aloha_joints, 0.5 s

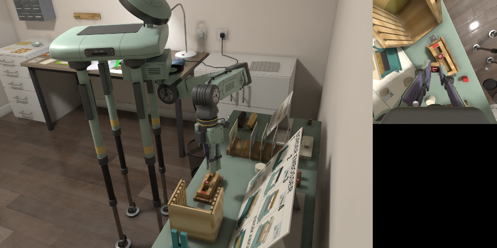R joints 22 109 80 92 -103 -93 24, 408 -525 122, 5 -15 -99, -64 75 -15, 18. Torso joints 553. Base. Camera 405 -1345 760, -8 86 -50, 100 5 -6
[0.383, 1.908, 1.393, 1.603, -1.802, -1.617, 0.411, 0.15, 0.553, 0.000, 0.000, 0.000]

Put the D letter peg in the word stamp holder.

[0.505, 1.911, 1.468, 1.451, -1.892, -1.638, -0.063, 0.11, 0.553, 0.000, 0.000, 0.000]
